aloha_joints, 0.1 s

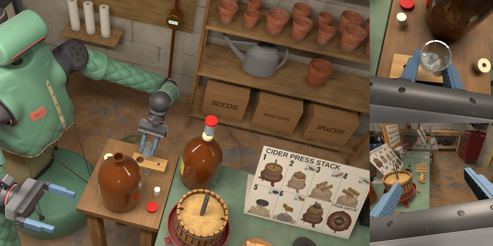R joints 44 30 17 139 -130 95 -2, 621 -378 402, 96 28 -8, 30 -92 24, 110. L joints 44 41 -31 134 -98 86 -5, 590 90 107, 16 -66 -74, -97 -23 0, 37. Torso joints 449. Camera 1038 -637 1294, -25 60 -76, 86 49 11
[0.763, 0.723, -0.540, 2.331, -1.703, 1.505, -0.093, 0.33, 0.766, 0.520, 0.301, 2.427, -2.267, 1.654, -0.029, 1.00, 0.449]

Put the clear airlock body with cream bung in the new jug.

[0.769, 0.710, -0.545, 2.337, -1.592, 1.526, -0.198, 0.00, 0.766, 0.520, 0.302, 2.427, -2.266, 1.654, -0.029, 1.00, 0.449]
